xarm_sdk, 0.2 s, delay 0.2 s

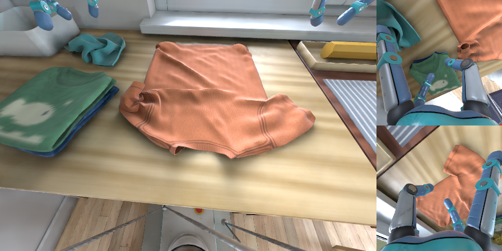R 419 -236 156, -1 3 -100, -14 99 3, 33, tips 0 -24 123, 95 0 109, 0 23 123, -94 0 111. L 453 197 155, -1 -3 -100, 9 -100 3, 33, tips 0 23 123, 96 0 109, 0 -23 123, -96 0 109. Base. Head 0 56. Camera 148 0 240, 56 0 -83, 0 -100 0
right.set_servo_cartesian([419.1, -235.6, 156.0, 178.0, -0.1, -171.8])
right.set_gripper_position(223)
right.move_thumb(0.0, -23.7, 122.8)
right.move_index(95.5, 0.0, 109.3)
right.move_middle(0.0, 22.8, 123.0)
right.move_ring(-93.8, 0.0, 110.7)
left.set_servo_cartesian([453.3, 197.3, 154.7, 178.2, 1.0, 5.2])
left.set_gripper_position(224)
left.move_thumb(0.0, 23.4, 123.1)
left.move_index(95.8, 0.0, 109.0)
left.move_middle(0.0, -23.2, 123.4)
left.move_ring(-95.7, 0.0, 108.9)
base.move(0.0, 0.0, 0.0)
head.move(0.1, 56.1)

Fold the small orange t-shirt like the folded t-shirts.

right.set_servo_cartesian([409.2, -212.5, 152.2, 178.4, 0.2, -159.1])
right.set_gripper_position(173)
right.move_thumb(0.0, -20.6, 122.3)
right.move_index(96.7, 0.0, 108.5)
right.move_middle(0.0, 18.4, 121.9)
right.move_ring(-96.4, 0.0, 108.4)
left.set_servo_cartesian([453.4, 197.2, 154.7, 178.2, 1.0, 5.2])
left.set_gripper_position(222)
left.move_thumb(0.0, 23.5, 123.1)
left.move_index(96.2, 0.0, 108.9)
left.move_middle(0.0, -23.3, 123.3)
left.move_ring(-95.2, 0.0, 109.4)
